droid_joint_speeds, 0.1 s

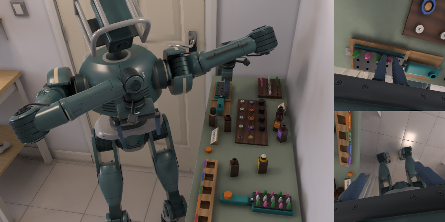R joints 108 12 -78 112 -68 97 -76, 288 20 242, 0 0 -100, 0 -100 0, 110. L joints 139 59 68 126 84 58 56, -122 489 57, -1 1 -100, 90 -44 -2, 14. Torso joints 372. Base. Camera 1098 -28 952, -78 14 -61, 23 97 -7

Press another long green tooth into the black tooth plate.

[0.00, -0.02, 0.00, -0.01, 0.00, 0.00, 0.00, 0.00, -0.12, -0.11, 0.03, -0.40, -0.33, 0.15, 0.59, 0.87, 0.000, 0.000, 0.000, 0.00]
